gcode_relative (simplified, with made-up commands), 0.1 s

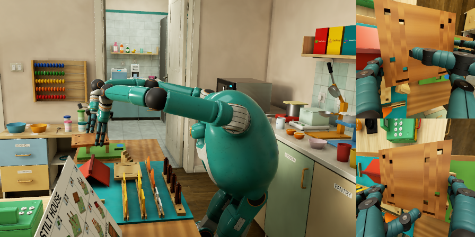R 679 -108 165, 13 37 -92, 21 -92 -34, 126, tips 0 -75 146, 12 74 147, -12 74 147. L 631 -47 163, 22 -30 -93, 8 -94 32, 126, tips 0 75 145, 12 -74 147, -12 -74 147. Base. Camera 463 1482 578, -13 -97 -21, -99 13 3

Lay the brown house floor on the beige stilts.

T1 G91 G1 X0.0 Y0.0 Z0.0 A0.0 B0.0 C0.0 S116.7
T2 G91 G1 X0.0 Y0.0 Z0.0 A0.0 B0.0 C0.0 S116.6
M100 (base) -0.5 -11.0 -1.1
